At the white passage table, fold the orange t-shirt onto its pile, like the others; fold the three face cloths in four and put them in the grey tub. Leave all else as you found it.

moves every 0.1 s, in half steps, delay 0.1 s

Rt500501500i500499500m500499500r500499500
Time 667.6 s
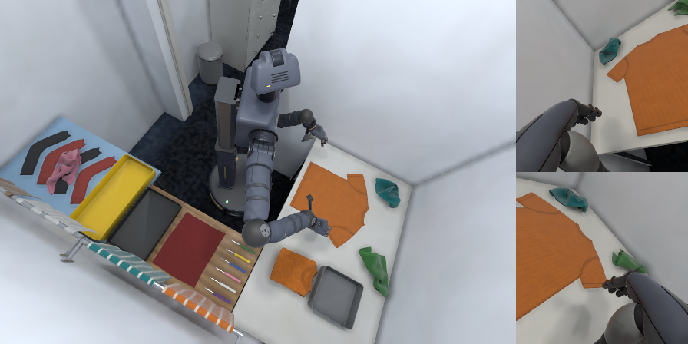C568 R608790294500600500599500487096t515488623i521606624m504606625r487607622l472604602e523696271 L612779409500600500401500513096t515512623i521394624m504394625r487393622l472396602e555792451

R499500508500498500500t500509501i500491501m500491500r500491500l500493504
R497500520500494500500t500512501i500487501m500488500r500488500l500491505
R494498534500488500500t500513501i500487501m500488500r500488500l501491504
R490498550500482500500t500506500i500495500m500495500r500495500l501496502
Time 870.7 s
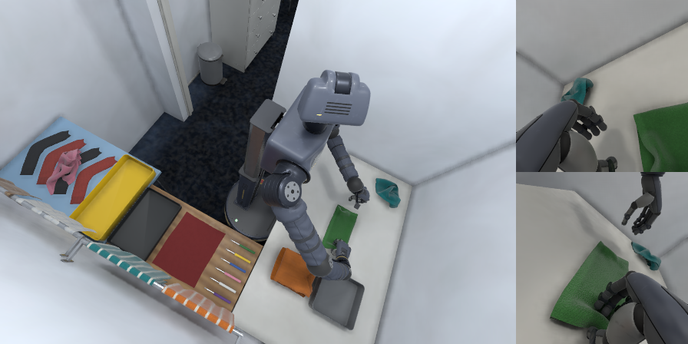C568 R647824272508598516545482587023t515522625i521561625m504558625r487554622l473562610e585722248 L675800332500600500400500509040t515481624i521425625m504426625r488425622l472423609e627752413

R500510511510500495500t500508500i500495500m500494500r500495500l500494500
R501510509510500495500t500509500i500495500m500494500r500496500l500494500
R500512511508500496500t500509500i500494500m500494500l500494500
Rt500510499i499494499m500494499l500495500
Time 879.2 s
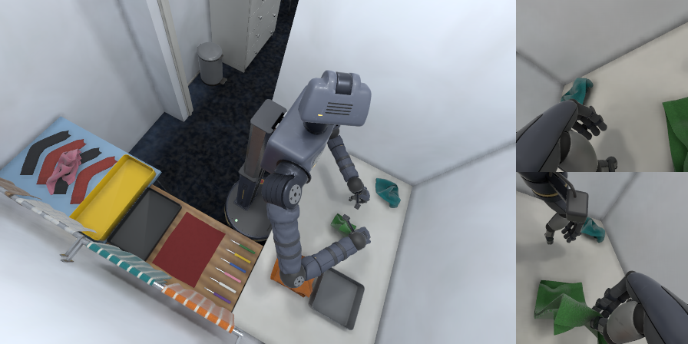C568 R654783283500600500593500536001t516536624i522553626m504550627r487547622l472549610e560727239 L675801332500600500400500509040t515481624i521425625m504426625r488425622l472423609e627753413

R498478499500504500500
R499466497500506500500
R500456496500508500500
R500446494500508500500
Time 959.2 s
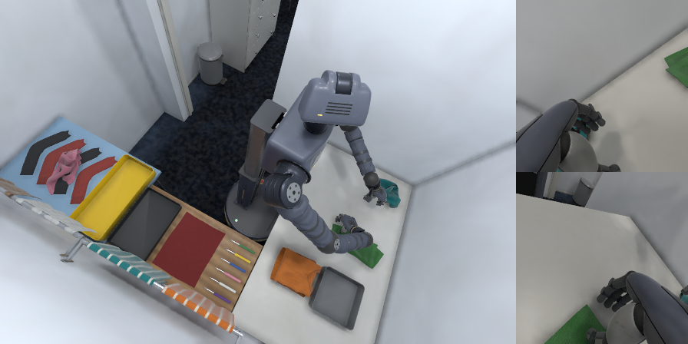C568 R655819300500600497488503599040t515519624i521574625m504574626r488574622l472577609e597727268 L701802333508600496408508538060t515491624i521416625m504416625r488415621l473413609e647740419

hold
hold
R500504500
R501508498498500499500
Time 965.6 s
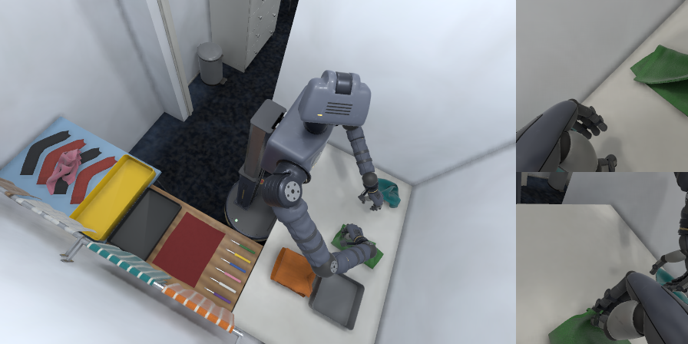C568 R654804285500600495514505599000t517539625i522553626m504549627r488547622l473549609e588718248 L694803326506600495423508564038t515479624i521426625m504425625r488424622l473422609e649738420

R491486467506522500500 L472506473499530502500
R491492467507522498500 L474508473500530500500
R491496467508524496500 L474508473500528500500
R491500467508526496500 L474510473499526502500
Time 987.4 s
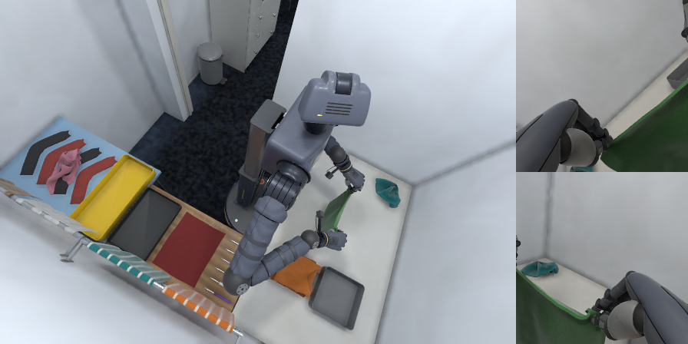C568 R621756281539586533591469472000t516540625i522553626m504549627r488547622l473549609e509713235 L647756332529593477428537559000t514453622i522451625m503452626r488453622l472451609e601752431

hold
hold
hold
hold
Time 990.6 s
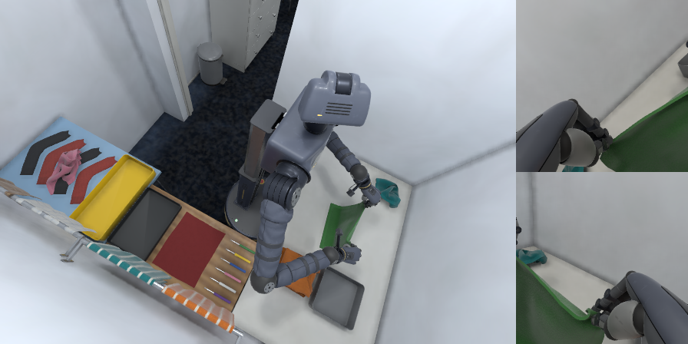C568 R647780268534588534593475472000t516540625i522553626m504549626r488547622l473549609e533725235 L673772318521596483425527561000t514453622i522451625m503452626r488453622l472451609e619754415

R532530484 L532532484503500503500
R530532483501500503500 L532530484503500503500
R530532483500500504500 L530532483502500505500
R530532483500500504500 L530534483
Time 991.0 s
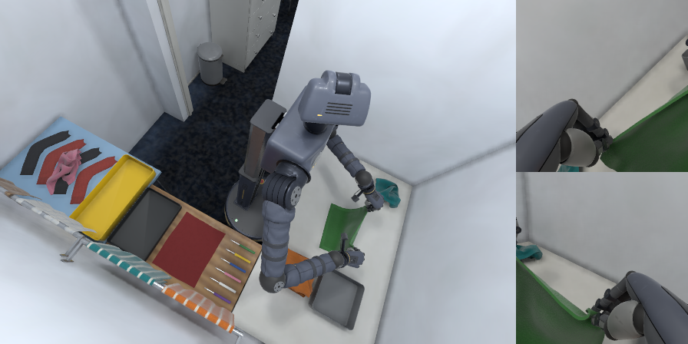C568 R654787265531588535593478471000t516540625i522553626m504549626r488547622l473549609e541726235 L680780315518597486424523561000t514453622i522451625m503452626r488453622l472451609e623754411

R529532485501500503500 L531534486503500503500
R529532485501500503500 L528534487503500503500
R526530486500500504500 L525530486503500503500
R521526489 L521526489
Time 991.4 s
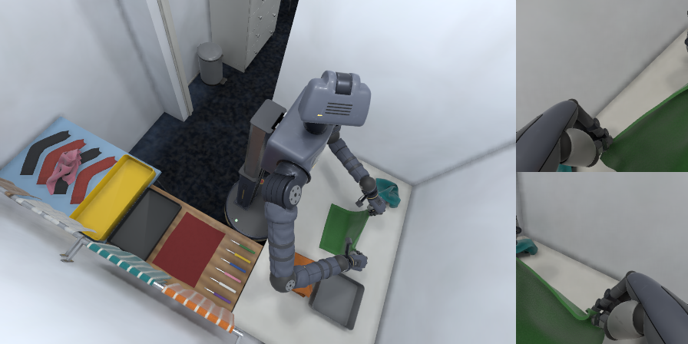C568 R661794261529589536594481471000t516540625i522553626m504549626r488547622l473549609e551725236 L686787312515598488424519562000t514453622i522451625m503452626r488453622l472451609e627754406

R515520493499500502500 L516518491501500503500
R510514495 L510514495
R506506496
hold
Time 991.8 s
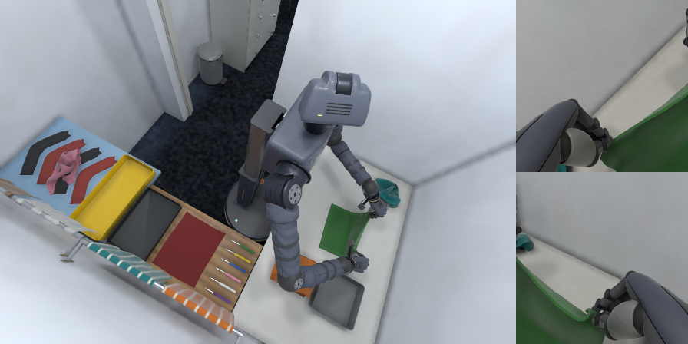C568 R664798260528589536594482471000t516540625i522553626m504549626r488547622l473549609e557724236 L690791310513598489424517562000t514453622i522451625m503452626r488453622l472451609e629753403

R500498500500502500500
hold
hold
hold
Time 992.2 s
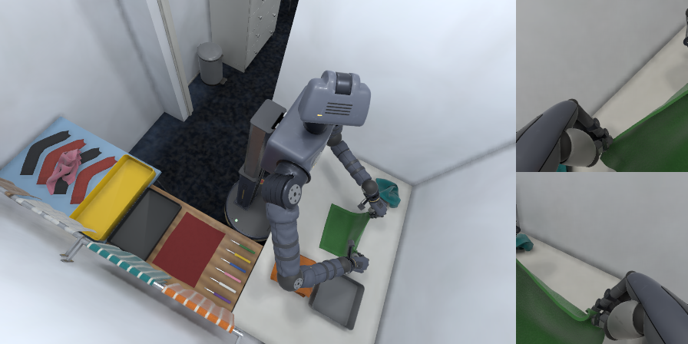C568 R664798260528589536594482471000t516540625i522553626m504549626r488547622l473549609e557725237 L690791310513598489424517562000t514453622i522451625m503452626r488453622l472451609e629753403

hold
L500500500
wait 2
R496500500499496502500 L495500502499498497500
R490500503497494501500 L487500506
R485500505494492500500 L479500511495496496500
R479500509492488499500 L473500516494496493500e471508526
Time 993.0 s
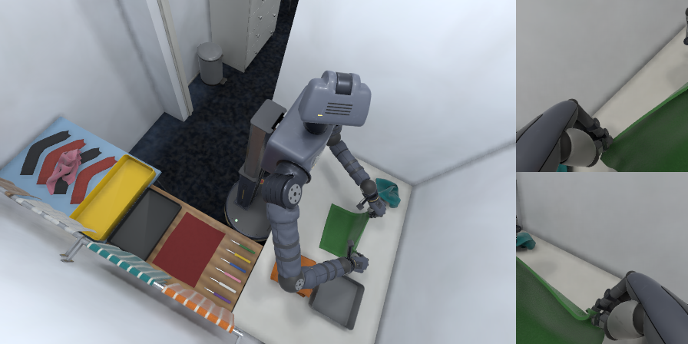C568 R663798260526590535595483473000t516540625i522553626m504549626r488547622l473549609e558723236 L688791310514598488423519561000t514453622i522451625m503452626r488453622l472451609e627754404

R476498513490486498500 L467502520495496492500
R474498512490484498500 L465504521493494489500
R472502513490484498500 L463506520493494491500
R472500513490484498500 L463506518493494491500
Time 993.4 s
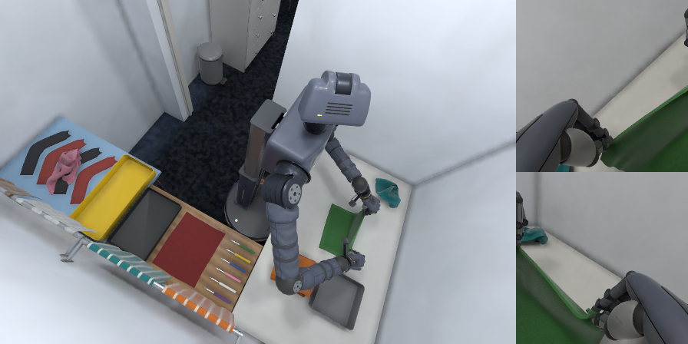C568 R658799262524592531597480485000t516540625i522553626m504549626r488547622l473549609e555721234 L682792314521596484422527557000t514453622i522451625m503452626r488453622l472451609e619756409

R470508512489484500500 L464512517493494489500
R474512512489482500500 L466518517495494490500
R475518510489482500500 L468522516495494492500e450502514
R477522511492486499500 L471528515494494493500e464498517
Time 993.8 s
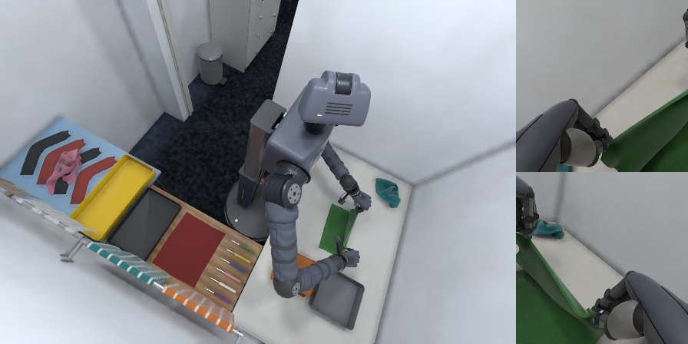C568 R652800265521594527598479499000t516540625i523553626m504549626r488547622l473549609e553719232 L674794318529594481422535552000t514453622i522451625m503452626r488453622l472451609e606757413

R477524511492486499500 L474530514496496494500e471498515
R477526511491486501500 L474530514496496492500e466498511
R479524509492486499500 L474530514495494492500e467498509
R478524509492486499500 L474530514495494492500e475498510
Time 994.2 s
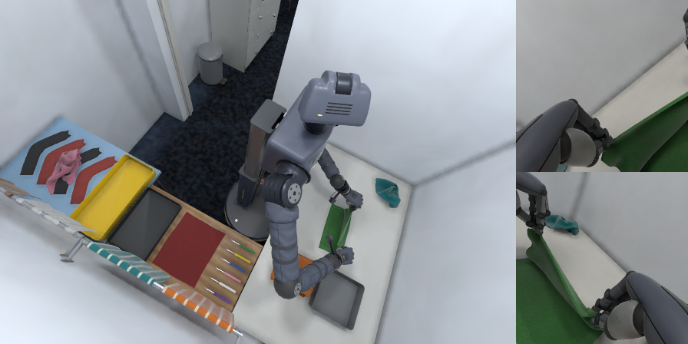C568 R647805267518596522597479511000t516540625i523553626m504549626r488547622l473549609e553718232 L668800321535591478423541548000t514453622i522451625m503453626r488453622l472451609e598757416

R478524507492486499500 L474530514496496492500e483496511
R480524508491484501500 L474530514496496492500e487496512
R479522509491484501500 L473530516496496492500e484498509
R480520508492486499500 L475530514496496492500e491498507
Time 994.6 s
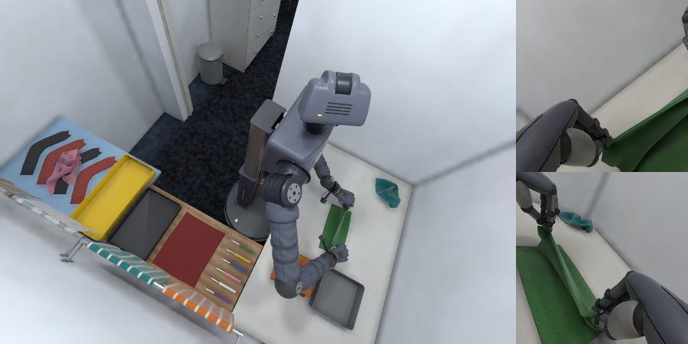C568 R642811269517597518595479523000t516540625i523553627m504549626r488547622l473549609e555718232 L662807323541588476424547544000t514453622i522451625m503453626r488453622l472451609e594756418

R480520508492486499500 L474530514496496494500e501498509
R480522508492486499500 L474530514496496494500e500498506
R480522508492484499500 L475530514496494492500
R483522506490484498500 L478530513496494492500
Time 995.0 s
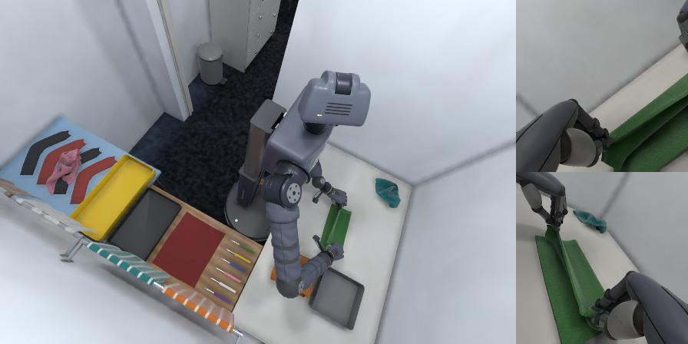C568 R638815270516598514592480535000t516540625i523553627m504549626r488547622l473549609e555719232 L656813326546585475425553540000t514453622i522451625m503453626r488453622l472451609e592756420

R486522503492488499500 L481528510498498495500
R487520501494490500500 L484526509
R489514500496492500500 L490520509501498498500
R494510498496494500500 L494514504501498498500
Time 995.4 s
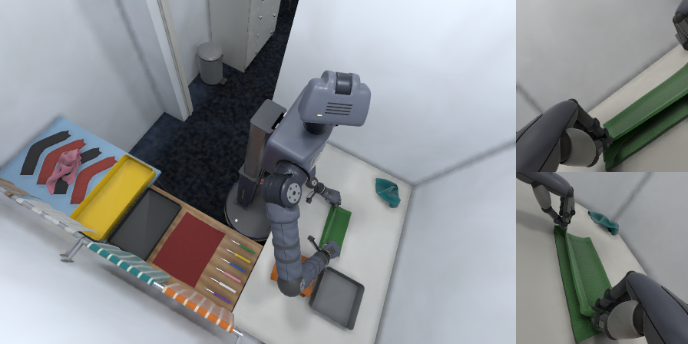C568 R634820272516598510587481545000t516541624i523553627m504549626r488547622l473549609e557720233 L652820328550583474427556538000t514453622i522451625m503453626r488453622l472451609e592756419

R497506497
L503502503
hold
hold
Rt505544472m501485491 L503500503500500500500t507463476m502513492
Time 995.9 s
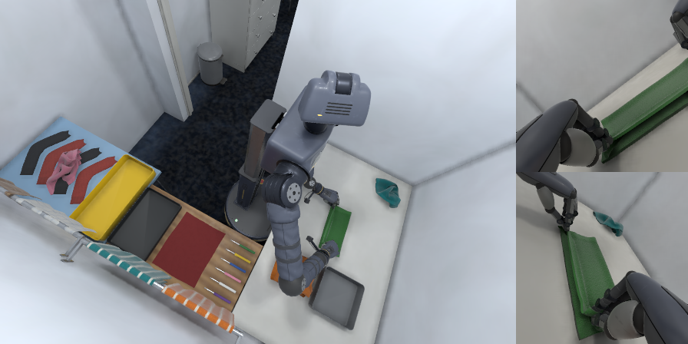C568 R634821272516598509586482548000t516541625i523553627m504549626r488547622l473549609e558720233 L651821328551582474427557537000t514453622i522451625m503453626r488453622l472451609e592756419

R499502497t503530484i497482492m500495495r499507501l498507501 Lt505475486i497514493m501505495r499494500l499494501
Rt500500498i498507500m500512499r499517501l498517502 L504500501t502502499i499496499m500489499r499486501l498487501
Rt499478500i500520499m500524499r499529501l499523501 Lt500522502i498479501m500480500r499478500l499480501
Rt499473501i501520499r500520500l502521499 Lt500528503i496478500m501483500r500482500l501485500
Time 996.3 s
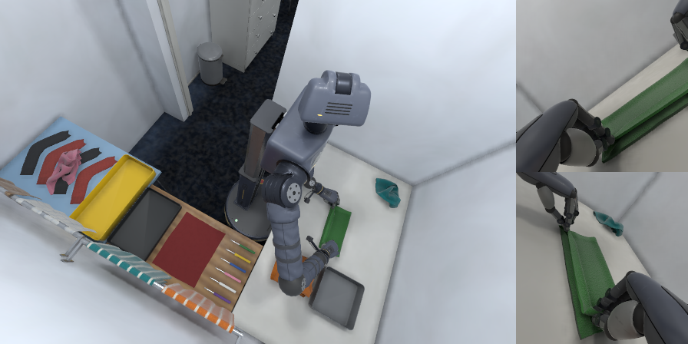C568 R634821272516598509586482548000t516542624i520557627m503552625r487555623l471557611e558720233 L651821329551582473427557537000t515452621i525450625m503449625r487447622l471445610e592756419

Rt499475500i501518497m501522500r501509498l502513498 Lt500521502m501486500r501490499l501492499
Rt500491500i500511497m501515499r501504498l501507499 Li499495500m500494500l501494499
Rt500499500m501507500 Lt500501500
Ri500498501m500498501l500501500 Lr500499500
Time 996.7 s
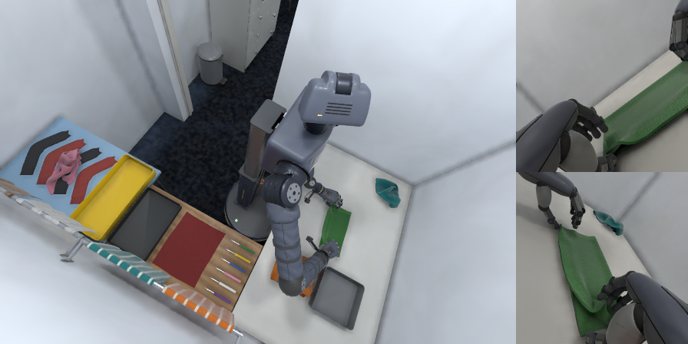C568 R634822272515598509586482548050t515515624i521580624m504580625r487574621l472578609e558720233 L651821329551582474427557537033t515477624i521429625m504430625r488429622l472429610e592756419

Rt500502500i500495502m499495501
R501498503m499496500 L501500498
hold
R501500503m500499500 L501500498
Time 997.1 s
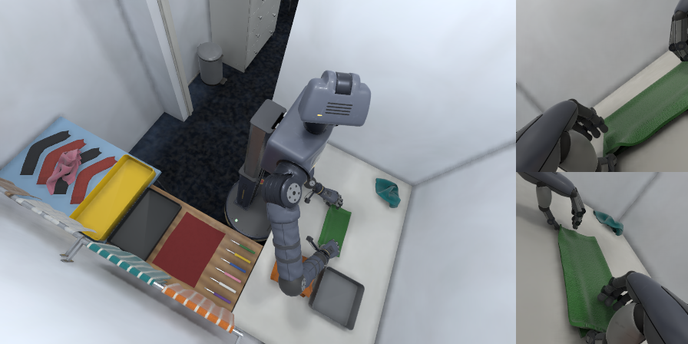C568 R634821272515598509586482548045t515517624i521577625m504577625r488577621l472579610e558720233 L651821329551582474427557537033t515477624i521429626m504429625r488429622l472427610e592756419

hold
L501498498
hold
hold
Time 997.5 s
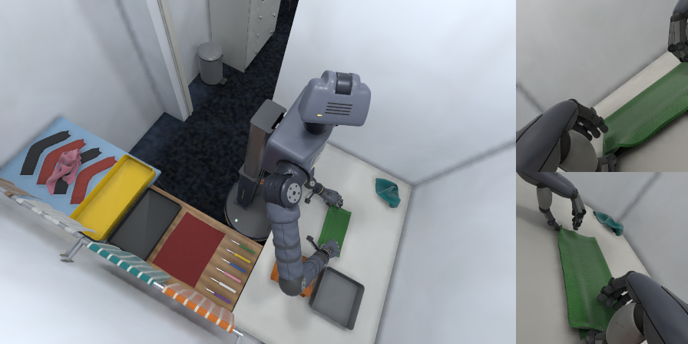C568 R634821272515598509586482548044t515517624i521577625m504577625r488577621l472579610e558720233 L651821328551582474427557537033t515477624i521429626m504429625r488429622l472426610e592756418

hold
R502494501499500502500 L502494501503500503500t500508500i500492500m500492500r500493500l500493500
R502488501498500506500 L506486500505498508500
R502482501495500507500 L509478499507498515500e495498509
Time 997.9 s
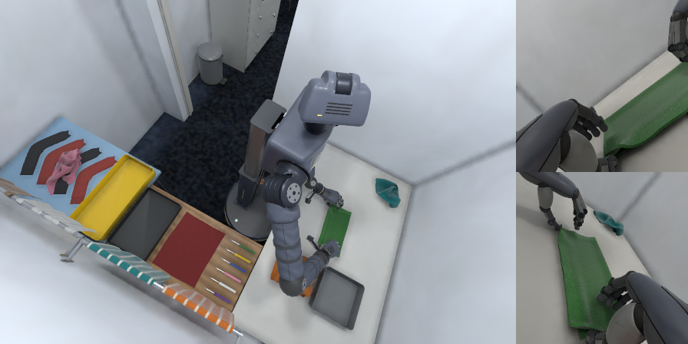C568 R634820272514599508586484548044t515517624i521577625m504577625r488577621l472579610e558719233 L652820328549583475426555538041t515481624i521425626m504425625r488425622l472422610e592756419

R502478501495500509500 L511472498511500521500r500498500e499498508
R504472500494500511500 L516468497514500525500
R507468498493500512500 L517468494513500528500
R505468498493500514500 L518472492514500531500
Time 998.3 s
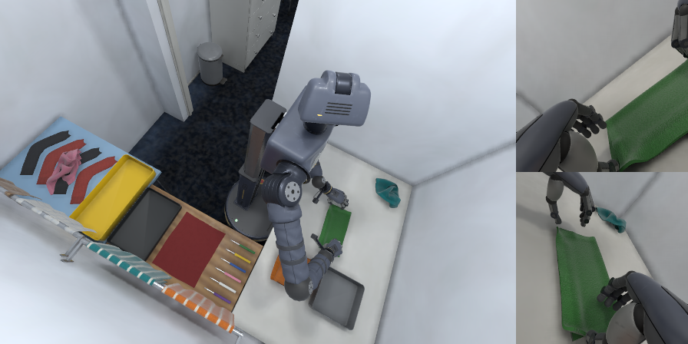C568 R634815272507600504587492548044t515517624i521576625m504577625r488577621l472579609e562713231 L654814328535592483417539541048t515485624i521422626m504421625r488421622l472420610e591756420

R505468498493500514500 L518478492515502529500
R505470498494500511500 L514486492516508527500
R503472497493498508500 L512494492515514523500
R500476496493496506500 L512498492512520515500
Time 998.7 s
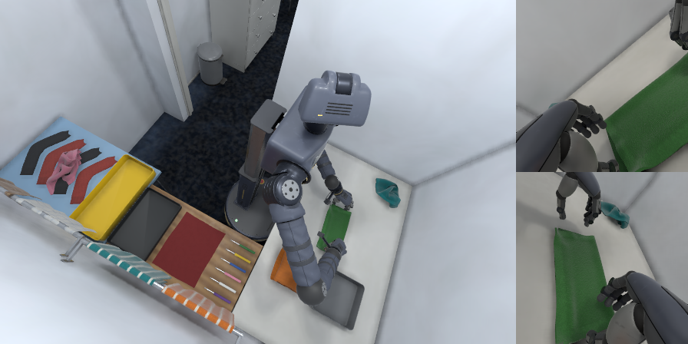C568 R635808271498600498588502548044t515517624i521576625m504577625r488577621l472579609e569703229 L657811326514599493414516548048t515485624i521421626m504421625r488421622l472420610e600757418

R500478494492496504500 L512498492509526510500
R501480492492498504500 L512498492510530508500
R499480491492498504500e513472499 L510500489510532508500
R499480491493496502500e510472497 L510500489509532510500
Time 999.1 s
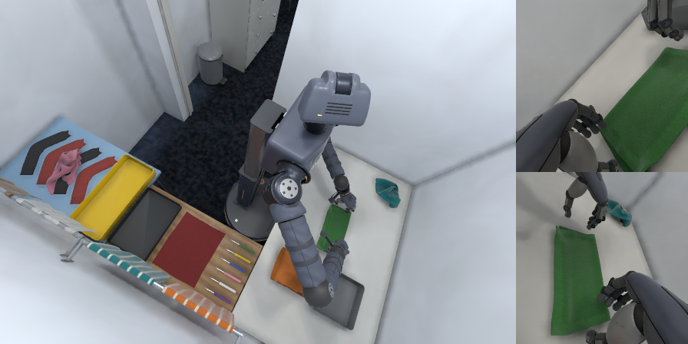C568 R635804269495600492586508550044t515517624i521576625m504577625r488577621l472579609e572697228 L659810325505600499424505565048t515485624i521421626m504421625r488421622l472420610e612755418

R498480489493496502500e506472496 L510500489509530510500
R497480484493496502500e502472494 L510500489510530508500
R497480484493496502500e500478496 L509498488510530508500
R497482486493496502500 L508498490509530510500
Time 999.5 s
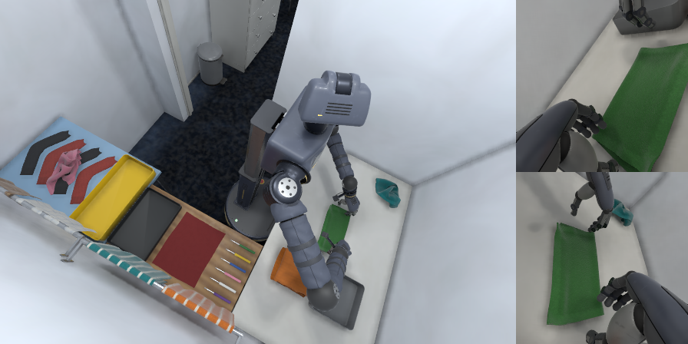C568 R635799266495599487585512552044t515517624i521576625m504577625r488577621l472579609e574691227 L661810322500600506442495581048t515485624i521421626m504421625r488421622l472420610e626752417

R495482485492498504500 L507500492509530510500
R495482483492498504500e497486497 L507500494510530508500
R497484484493496502500 L504500495508530507500
R494484481496494500500e489486494 L501500498502532505500
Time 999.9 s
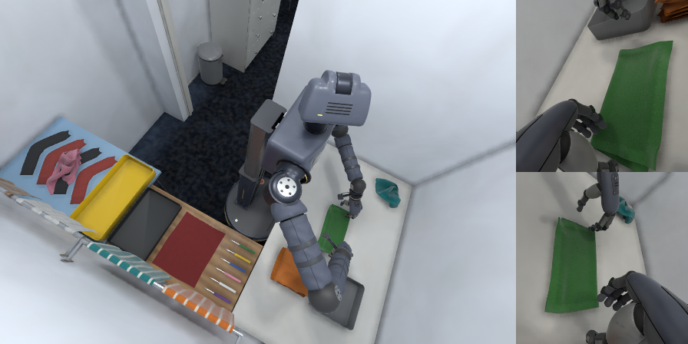C568 R634795262493598481583516553044t515517624i521576625m504577625r488577621l472579609e573686226 L662810321496599514463485592048t515485624i521421626m504421625r488421622l472420610e637748414

R493482478497492501500e491482495 L497502501499532504500
R492482476498490499500e493476495 L497502503497532501500
R491482473500490500500e495472496 L496504505496532500500
R490482471500490500500e495464496 L495508507494532500500
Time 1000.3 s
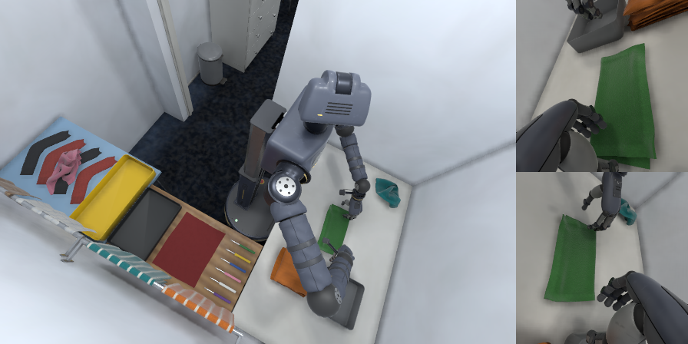C568 R632791257494598479579517558044t515517624i521576625m504577625r488577621l472579609e571682225 L662811321498599515487485598048t515485624i521421626m504421625r488421622l472420610e643744413

R488484468500490500500e501466498 L493508508494532500500
R488484468500490500500e498468499 L493508508493532502500
R490486469500490500500e483486494 L493510508495532502500
R489488472500490500500e461510485 L493510508496534500500
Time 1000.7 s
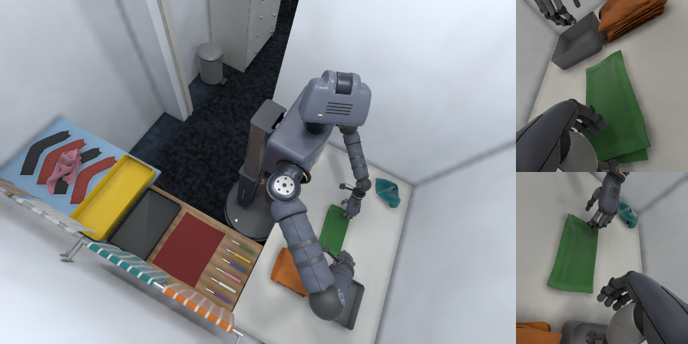C568 R630788250496598478575517564044t515517624i521576625m504577625r488577621l472579609e570675224 L661813323500599510512490599048t515485624i521421626m504421625r488421622l472420610e647741415

R486490474500488500500e444526484 L493510508494532500500e508498501
R484488468502488501500e433538484 L492512510491526501500e509496505
R482486463506486500500e432538488 L496514511488520504500
R478488460509484499500e434540493 L495518513483514506500
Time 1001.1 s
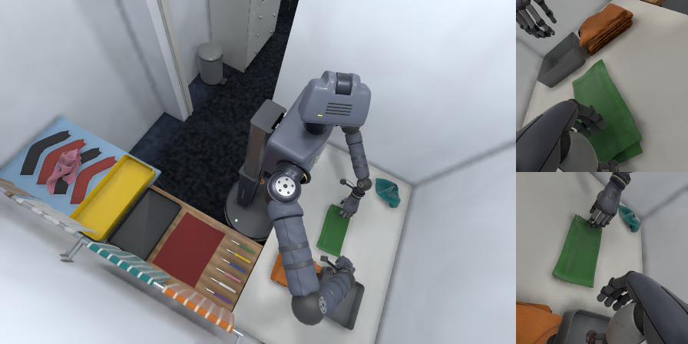C568 R627785243498598479569516570044t515517624i521576625m504577625r488577621l472579609e558680221 L659815324501600505534495594048t515485624i521421626m504421625r488421622l472420610e649740415

R480488461511484498500 L493520512482508508500
R484492468510486497500 L496518511485504507500
R490498481507490498500 L497514508488502504500
R496500492
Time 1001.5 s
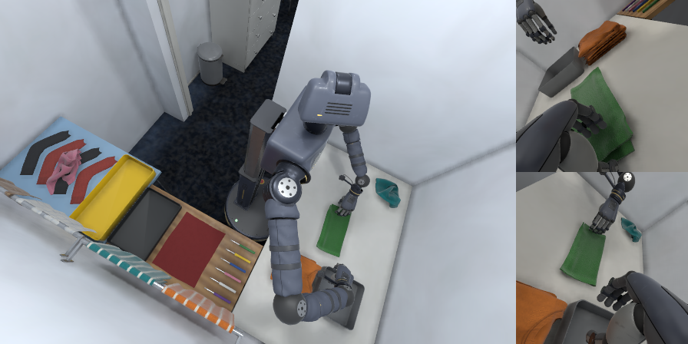C568 R623783236501599487561510579044t515517624i521576625m504577625r488577621l472579609e547687220 L658819326496600492539509592048t515485624i521421626m504421625r488421622l472420610e647741418

R501500498500498500500
hold
L500500500
hold
L500502500499500502500
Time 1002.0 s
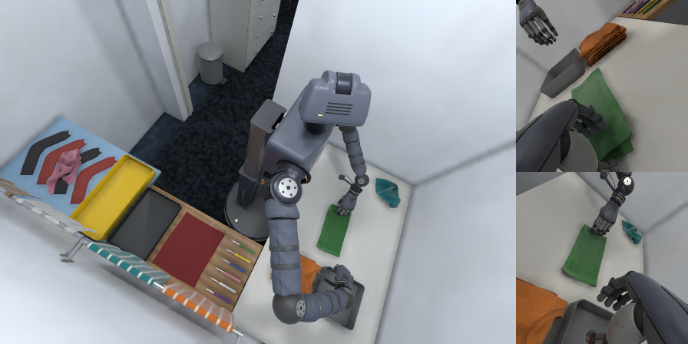C568 R623783236501599488560509580044t515517624i521576625m504577625r488577621l472579609e546687220 L658820326496599491539510592048t515485624i521421626m504421625r488421622l472420610e646741418

L501506498497500501500
L499512497
L500514496497500501500
L501514496497500501500
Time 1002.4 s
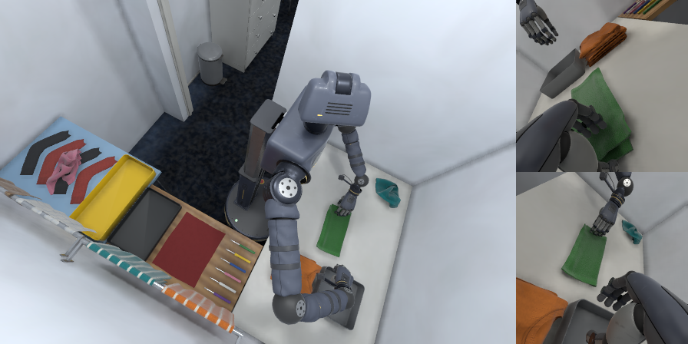C568 R623783236501599488560509580044t515517624i521576625m504577625r488577621l472579609e546687220 L658821326495599490539511591048t515485624i521421626m504421625r488421622l472420610e645742417

L501514498497500501500
L499510497
L499508497
hold
